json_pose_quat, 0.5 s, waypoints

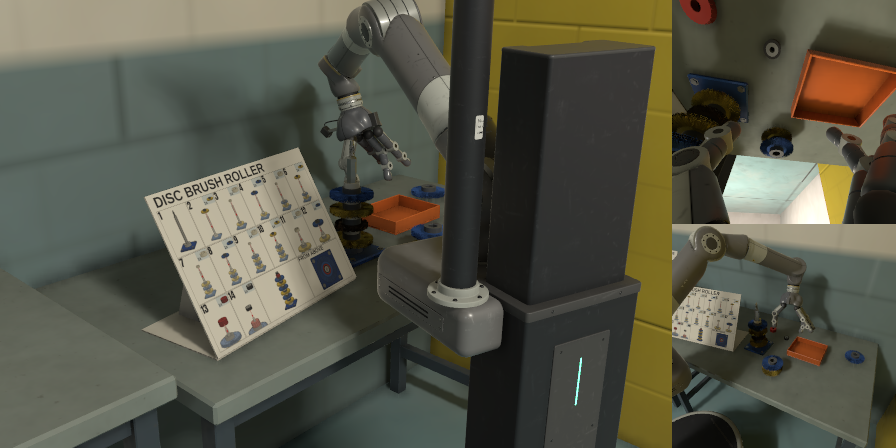R 644 -113 138, -30 -15 -94, 43 -90 0, 118, tips 0 -71 176, 30 124 157, 0 70 178, -30 123 159. Base. Camera -873 792 651, 83 -44 -34, -47 -88 0
{"arm": {"position": [0.644, -0.113, 0.138], "rotation": [0.039, 0.961, 0.218, -0.164], "gripper": 0.118, "thumb": [0.000, -0.071, 0.176], "index": [0.030, 0.124, 0.157], "middle": [0.000, 0.070, 0.178], "ring": [-0.030, 0.123, 0.159]}, "base": [0.000, 0.000, 0.000]}

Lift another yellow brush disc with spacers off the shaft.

{"arm": {"position": [0.636, 0.003, 0.139], "rotation": [0.054, 0.944, 0.193, -0.263], "thumb": [0.000, -0.072, 0.176], "ring": [-0.030, 0.125, 0.157]}, "base": [0.001, 0.000, 0.000]}
